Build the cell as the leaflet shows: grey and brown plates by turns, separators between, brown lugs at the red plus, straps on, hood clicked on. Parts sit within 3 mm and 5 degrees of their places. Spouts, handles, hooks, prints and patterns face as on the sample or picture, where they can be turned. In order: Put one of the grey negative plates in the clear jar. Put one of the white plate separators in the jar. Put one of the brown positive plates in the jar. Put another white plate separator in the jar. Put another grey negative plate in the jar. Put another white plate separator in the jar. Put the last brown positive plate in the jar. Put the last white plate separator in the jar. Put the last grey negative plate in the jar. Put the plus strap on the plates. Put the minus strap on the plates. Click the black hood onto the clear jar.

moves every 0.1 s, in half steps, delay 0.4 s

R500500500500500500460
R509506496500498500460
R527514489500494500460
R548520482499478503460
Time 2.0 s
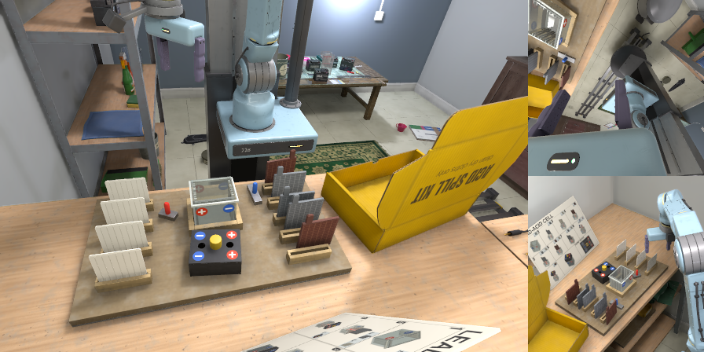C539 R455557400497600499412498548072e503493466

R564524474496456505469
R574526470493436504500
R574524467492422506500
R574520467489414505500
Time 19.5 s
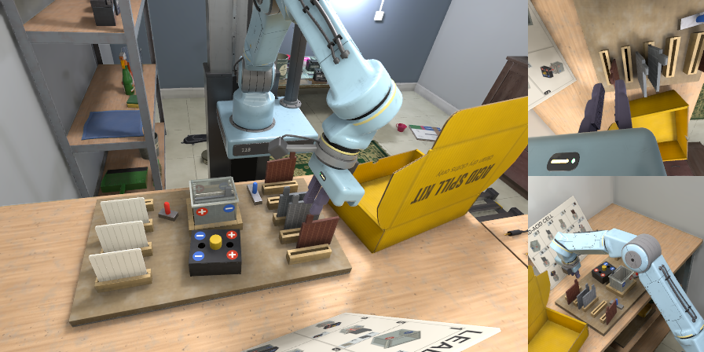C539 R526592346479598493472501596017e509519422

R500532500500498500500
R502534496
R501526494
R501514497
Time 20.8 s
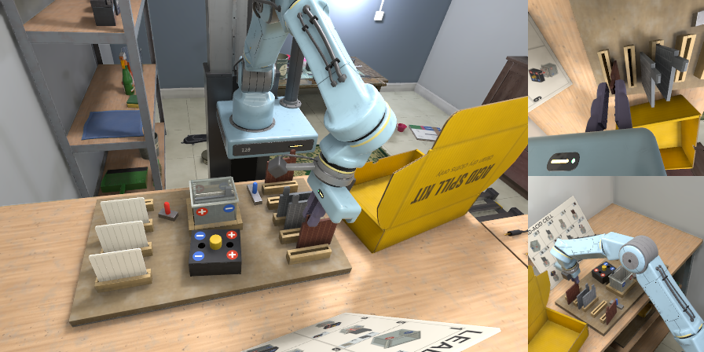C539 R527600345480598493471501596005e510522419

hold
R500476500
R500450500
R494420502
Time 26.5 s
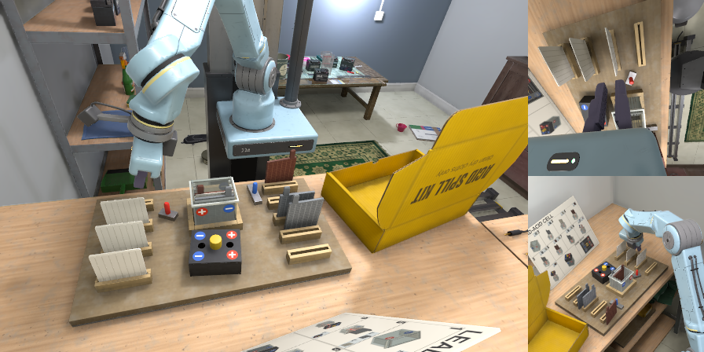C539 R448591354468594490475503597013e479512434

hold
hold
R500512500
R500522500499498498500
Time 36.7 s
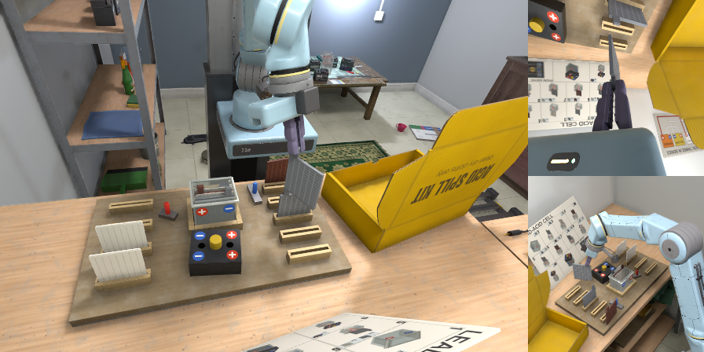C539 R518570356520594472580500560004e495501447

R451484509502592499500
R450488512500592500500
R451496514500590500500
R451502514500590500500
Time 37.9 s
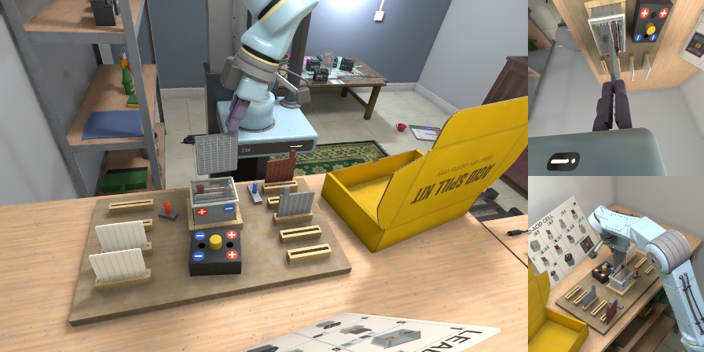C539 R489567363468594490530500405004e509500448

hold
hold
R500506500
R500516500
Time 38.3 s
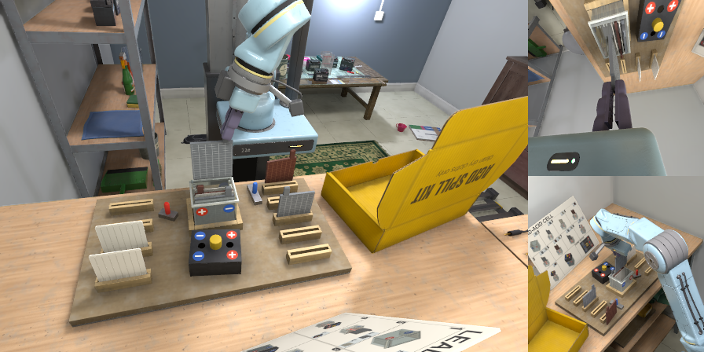C539 R487571364468594492525500403004e510501447

R500522500501500502500
R500524500
R500524500
R501526502e493504493
R501534502e493504490
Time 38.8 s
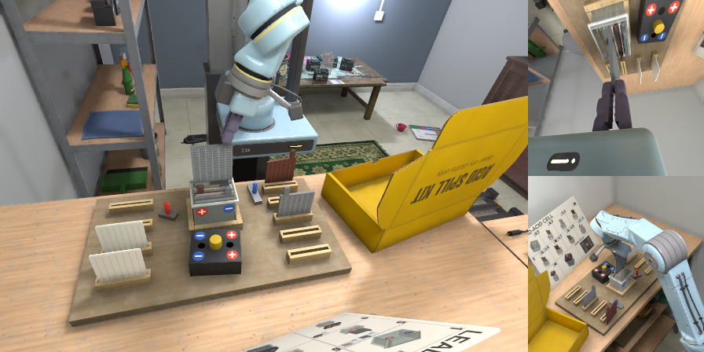C539 R487574364468594492525500403004e510502446

R500544500e502508484
R502554499
R500558500
R500556500
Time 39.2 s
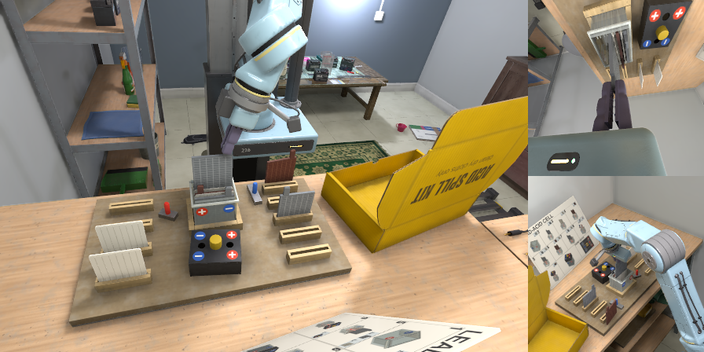C539 R487580364467594492525500403004e510503444

R500546500
R501532502
R501518502500500500510
R500508500500498500507
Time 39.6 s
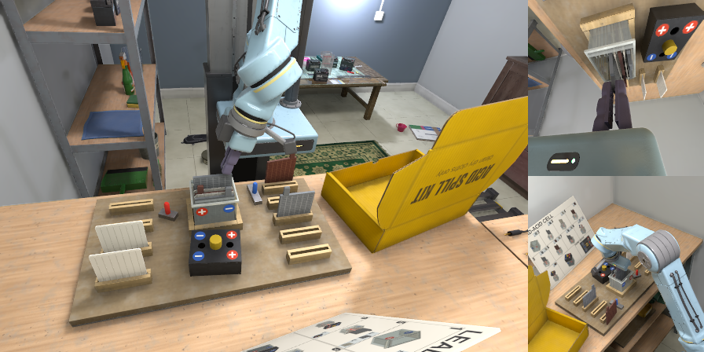C539 R487592364467594492525500403004e510505440

hold
hold
hold
hold
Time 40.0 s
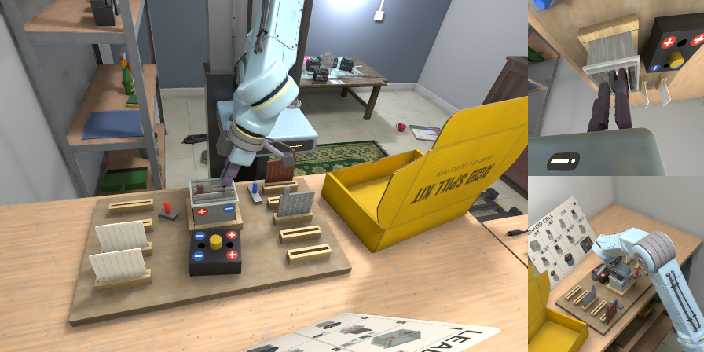C539 R487598364467594492525500403014e511507437

R501484497
R496470493
R479466483
R455470470
R434478455498502501500
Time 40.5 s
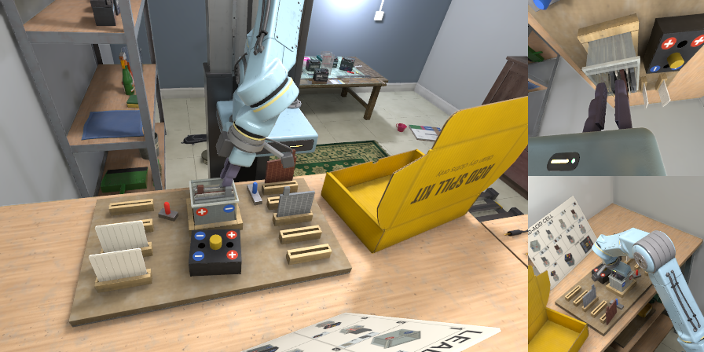C539 R487598364467594492526500403013e511507437

R417486445
R408494439497500502500
R405500438
R409506441497500502500
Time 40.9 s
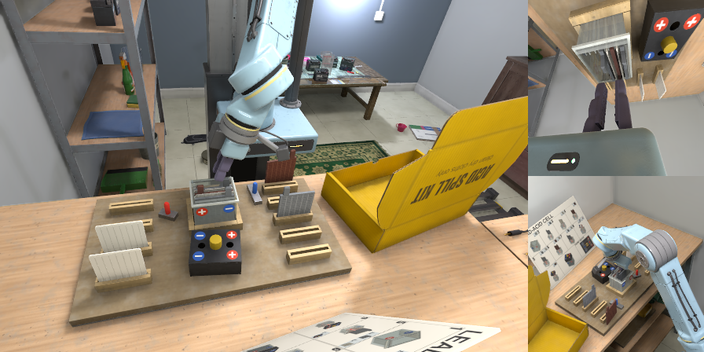C539 R484592361467594492526500403013e508507436

R416512443497500502500
R430518453
R444524463
R465526477498500501500
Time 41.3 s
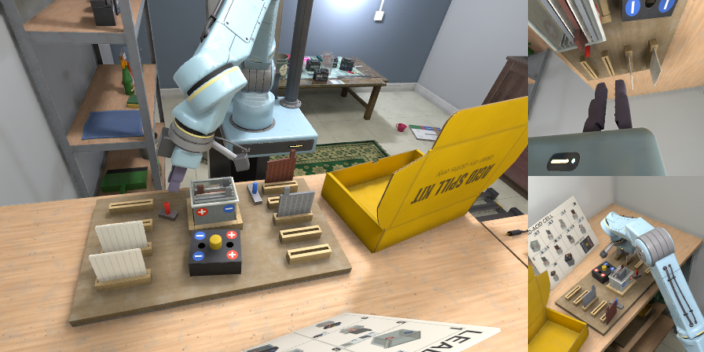C539 R463590347466593490525499403013e500515426

R482524488
R494514494
hold
hold
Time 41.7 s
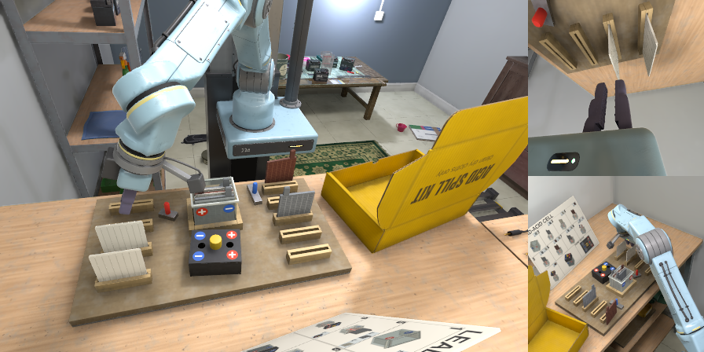C539 R447593337465593490525498403013e491525417

hold
R501512502498500501500
R501522504496500501500
R500522507
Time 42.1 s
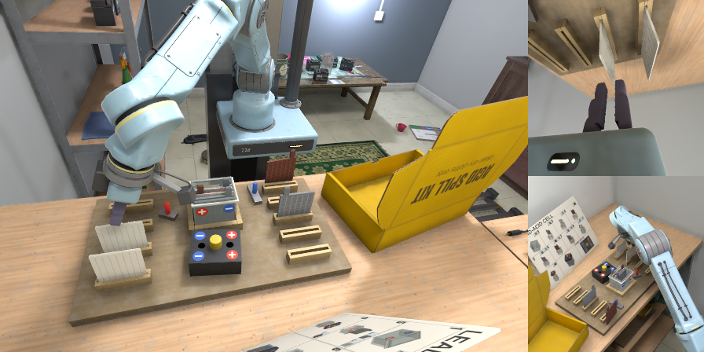C539 R445597335465593489525498403013e490528414

R498516508
hold
hold
R500500500
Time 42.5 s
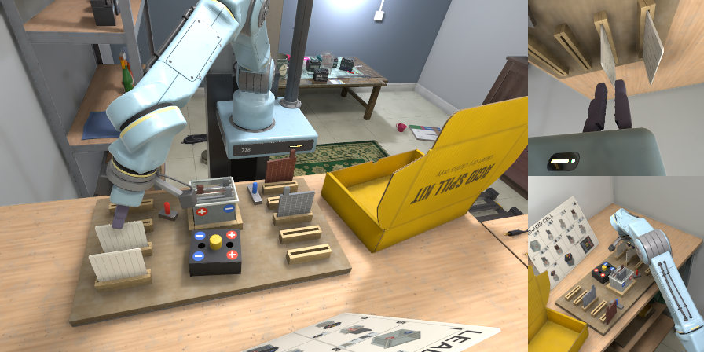C539 R445600335464593487525496403013e490528415

R500500500500500500487
hold
hold
hold
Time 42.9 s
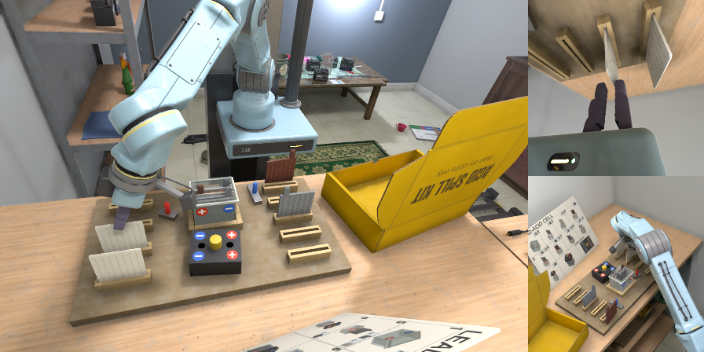C539 R445601336464593487525496403013e490527415

hold
hold
hold
hold
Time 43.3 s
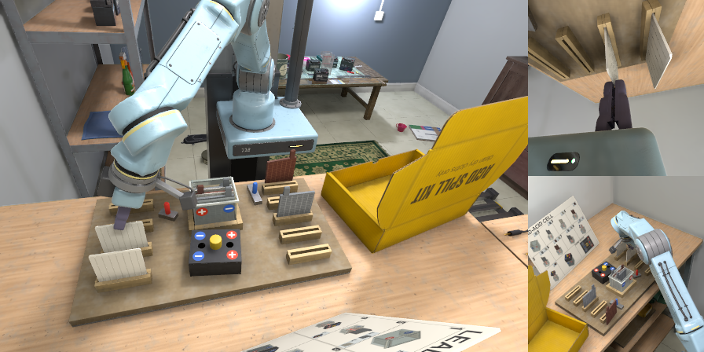C539 R445601336464593487525496403002e490527415

R500478500
R501450502
R508422509
R517406515
R536402529503500501500
R555412542e527446551
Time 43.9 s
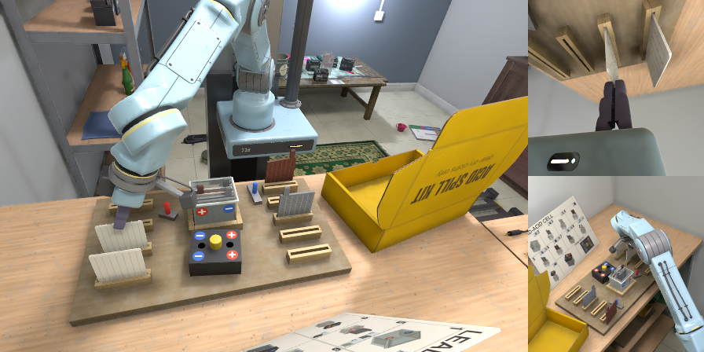C539 R445600336464593487525496403002e490527415

R573430555503500501500
R581450563503500501500
R588470566506500501500
R588486566
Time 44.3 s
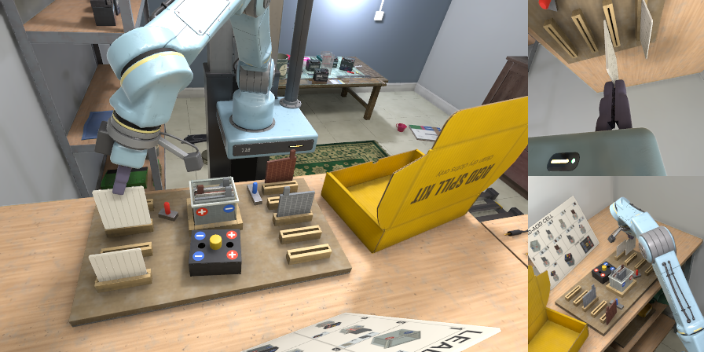C539 R449581340464593487525496403002e493519422

R575504558
R561514548
R539522529
R522526514
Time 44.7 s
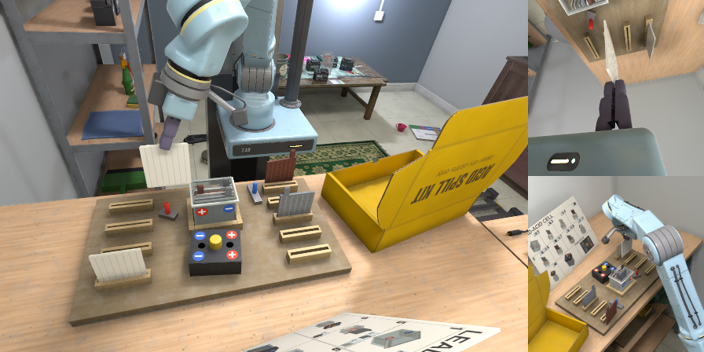C539 R467569353464593489525499403002e502506437

R509516506
hold
hold
hold
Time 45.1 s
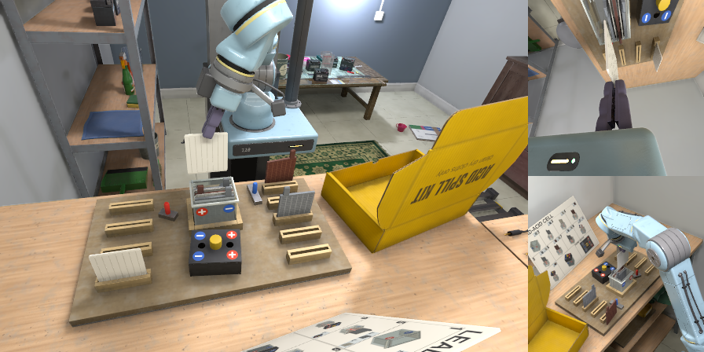C539 R479570363464593490525499403002e507501446

R500512500
R500522500
R500526500
R500526500
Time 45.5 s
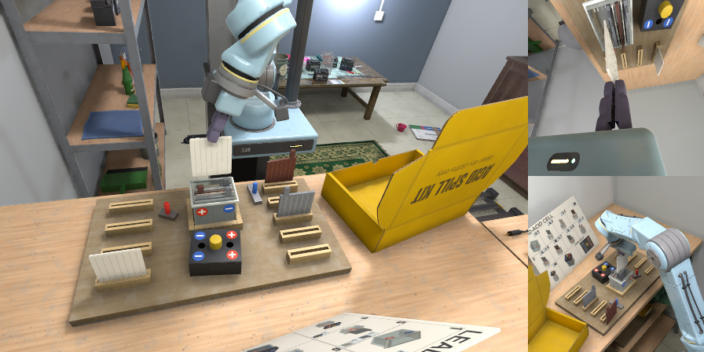C539 R481573364464593490525499403002e508501446

R500528500
R500530500
R500536500
R500542500
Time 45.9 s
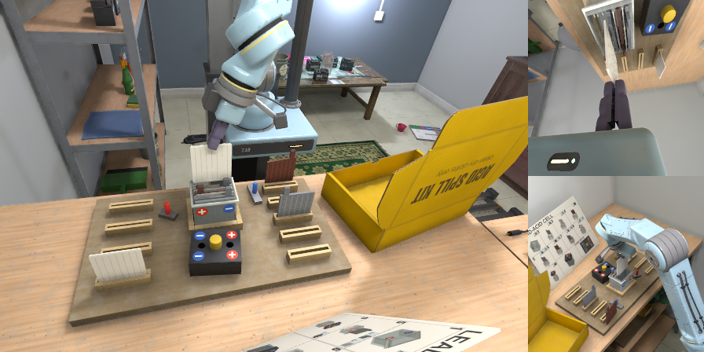C539 R481577364464593490525499403002e508502445

R500550500
R500556500
R500550500
R500540500
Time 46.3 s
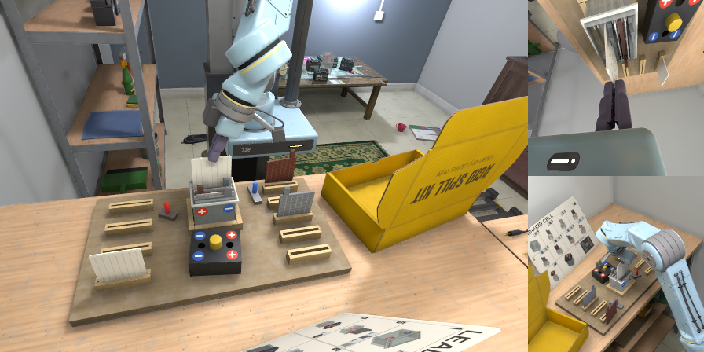C539 R481585364464593490525500403002e508503443

R500526500
R500514500500502500510
R500506500500500500506
R500502500
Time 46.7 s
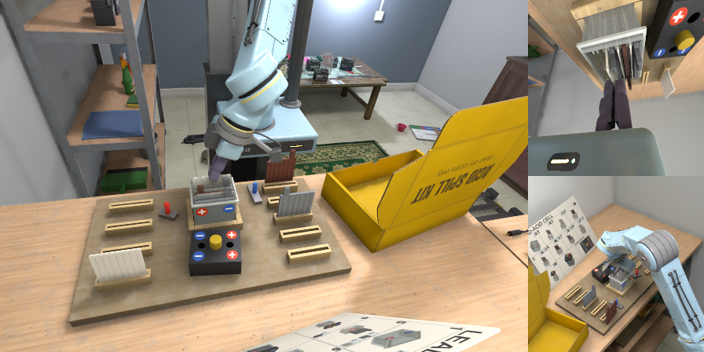C539 R481596364464593490525500403002e509506438

R500500500500500500500
hold
hold
R502484499
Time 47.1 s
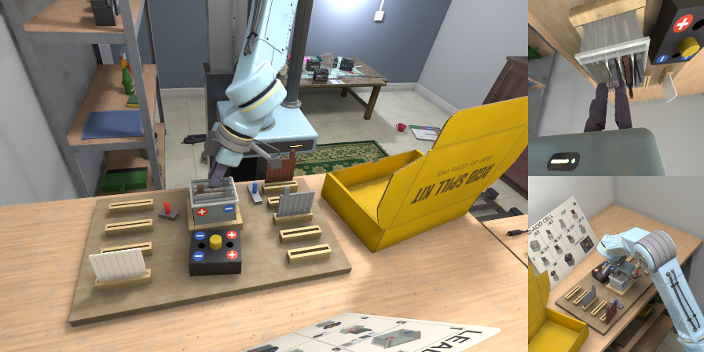C539 R481599364464593490525499403012e510507437

R507468500499500498500
R524462510489494495500
R543466524482488488505
R560476535477486472500
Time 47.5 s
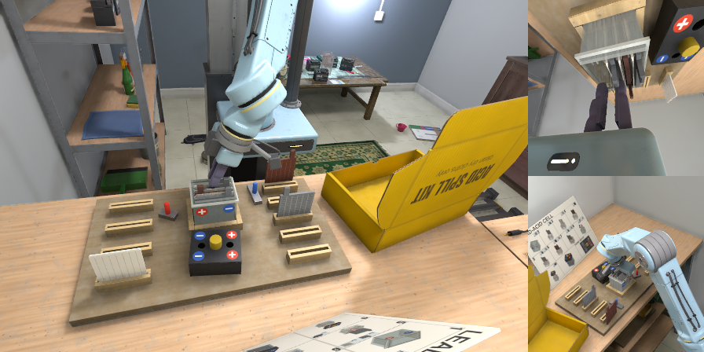C539 R481599364464593490525499403012e510507437

R568486536473484456500
R571488541481486447500
R577490550502490443500
R582496553519490442500
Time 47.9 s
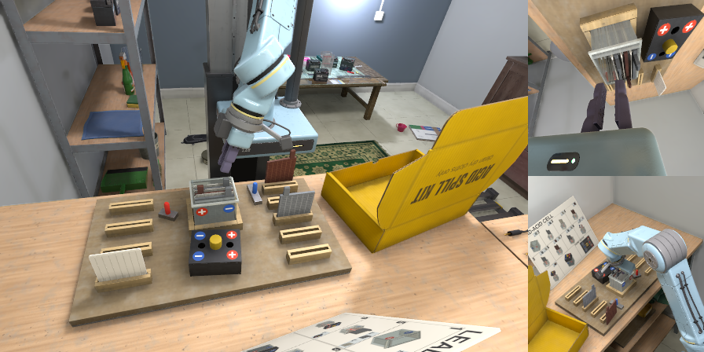C539 R488591367472594480530488405017e509502445

R582500558536488454500
R581500563552482470500
R572506557549482486500
R556512544533486499500
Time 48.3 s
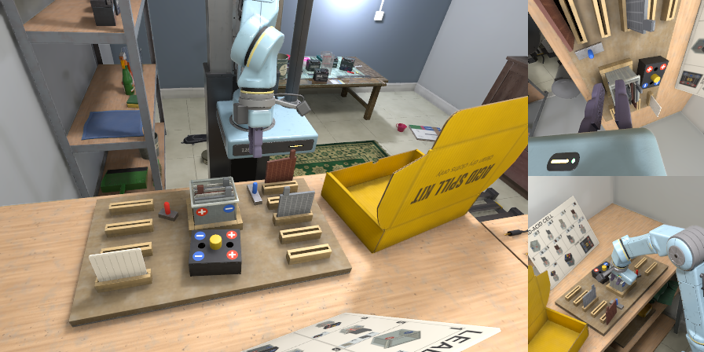C539 R504589377511595472529470409017e500495459

R538516532518492502500e506508484
R522518519508496502500
R508510509
hold
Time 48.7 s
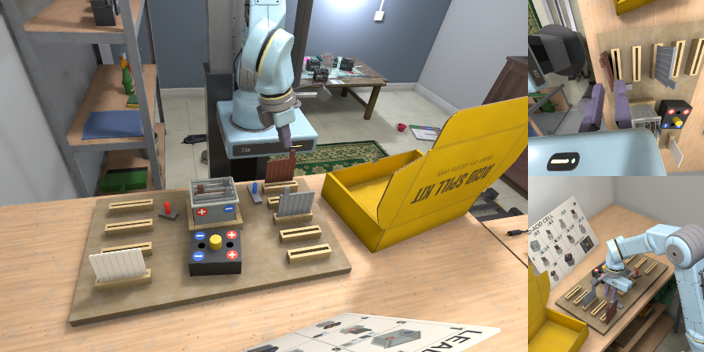C539 R520590390530595505535494407017e499496456

R502502499
hold
R500500500
hold
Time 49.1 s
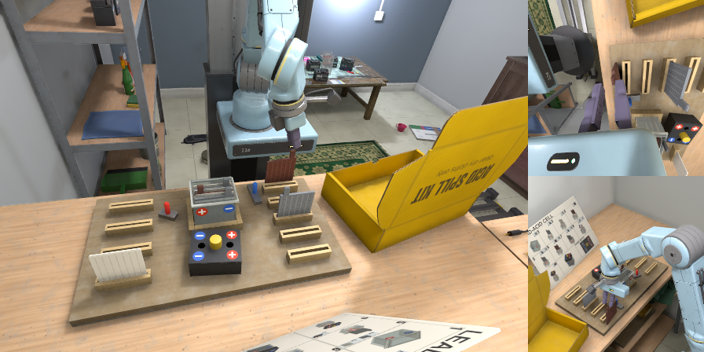C539 R525593393528595512538500408017e500497454

R500506500
R500522500
R498532501
R498532504
R499522506
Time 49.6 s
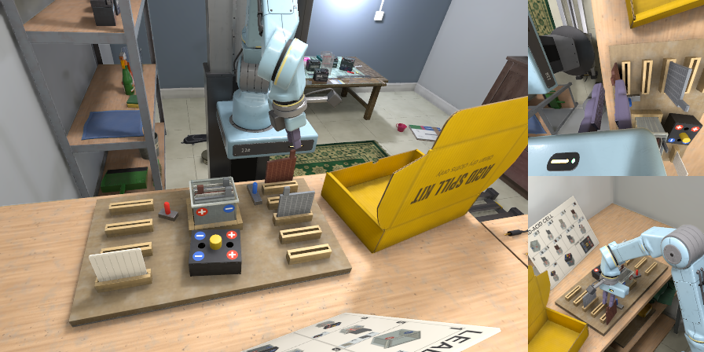C539 R525593393528595512538500408017e500498453

hold
hold
R500500500500500500483
hold
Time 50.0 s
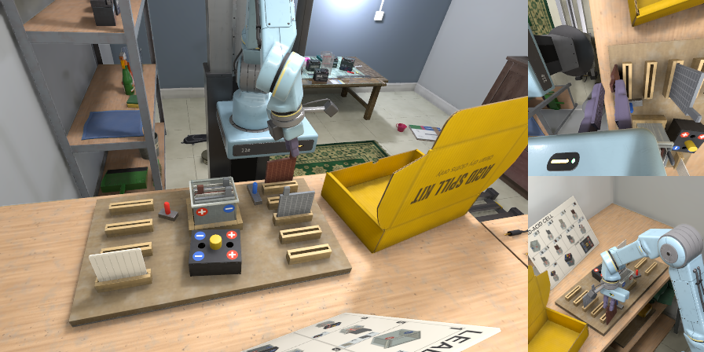C539 R525599394528595512538500408017e500499450

hold
hold
hold
hold
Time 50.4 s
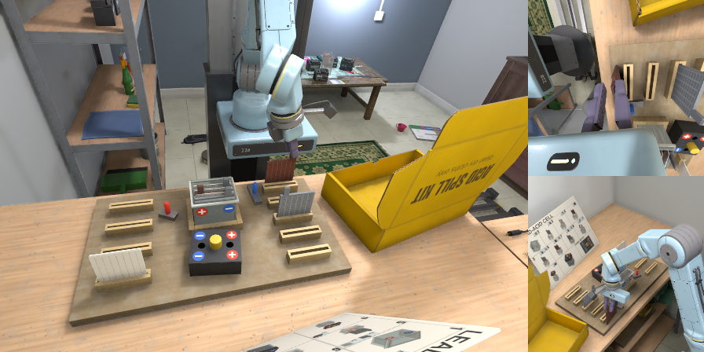C539 R525600394528595512538500407010e500499450

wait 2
R499478498
R499454498500498500500
R494434499500486500500
R488426496500470500500
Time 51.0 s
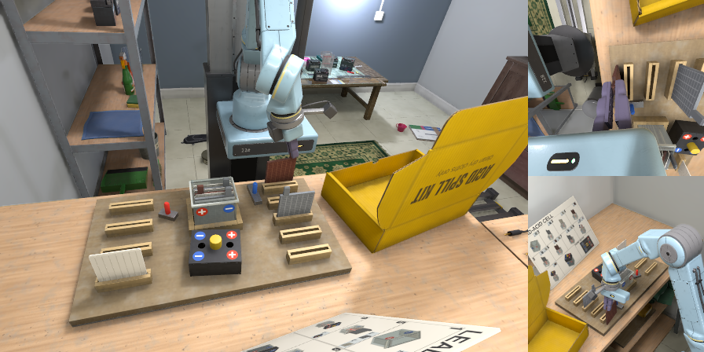C539 R525600394528595512538500407004e500499450

R479430490500446500500
R469440487500426500500
R464452483500416500500
R459458482500412500500
